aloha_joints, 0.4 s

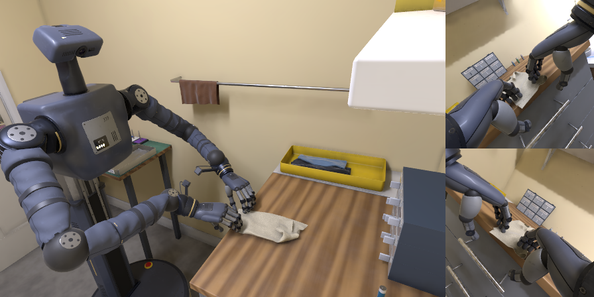R joints 56 25 -93 102 -7 -59 91, 552 32 136, 38 22 -90, 87 24 43, 53, tips 15 13 124, 22 81 125, 4 82 125, -12 82 121, -27 84 109. L joints 22 43 -44 106 30 -31 24, 556 126 137, 32 -29 -90, -80 42 -42, 54, tips 15 -13 124, 21 -81 125, 4 -82 125, -13 -82 122, -27 -84 110. Torso joints 757. Base. Camera 860 -591 768, -40 81 -44, 91 40 -8
[0.392, 0.748, -0.764, 1.850, 0.532, -0.542, 0.424, 0.56, 0.015, -0.013, 0.124, 0.021, -0.081, 0.125, 0.004, -0.082, 0.125, -0.013, -0.082, 0.122, -0.027, -0.084, 0.110, 0.984, 0.437, -1.618, 1.780, -0.127, -1.027, 1.586, 0.56, 0.015, 0.013, 0.124, 0.022, 0.081, 0.125, 0.004, 0.082, 0.125, -0.012, 0.082, 0.121, -0.027, 0.084, 0.109, 0.757, 0.000, 0.000, 0.000]

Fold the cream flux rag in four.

[0.392, 0.749, -0.760, 1.857, 0.530, -0.558, 0.429, 0.56, 0.015, -0.012, 0.124, 0.021, -0.081, 0.125, 0.004, -0.081, 0.125, -0.013, -0.081, 0.122, -0.027, -0.084, 0.110, 0.984, 0.436, -1.618, 1.775, -0.120, -1.024, 1.585, 0.56, 0.015, 0.012, 0.124, 0.021, 0.081, 0.125, 0.005, 0.082, 0.125, -0.012, 0.082, 0.121, -0.027, 0.083, 0.109, 0.757, 0.000, 0.000, 0.000]
